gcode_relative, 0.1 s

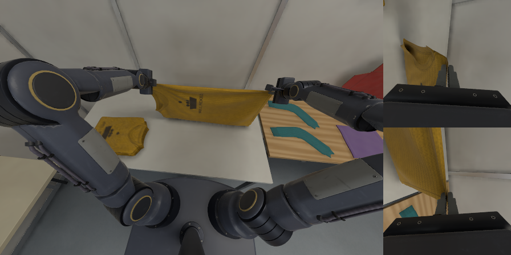R 606 -354 349, 76 0 -65, 65 0 76, 4. L 607 272 349, 75 0 -66, 66 0 75, 4. Base. Head 6 56. Camera 44 7 795, 55 6 -83, 10 -100 0

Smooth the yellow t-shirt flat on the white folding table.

T1 G91 G1 X-10.4 Y-0.3 Z-10.5 A-0.1 B1.4 C0.0 S0.0
T2 G91 G1 X-10.6 Y0.0 Z-10.4 A0.1 B1.5 C0.0 S5.7
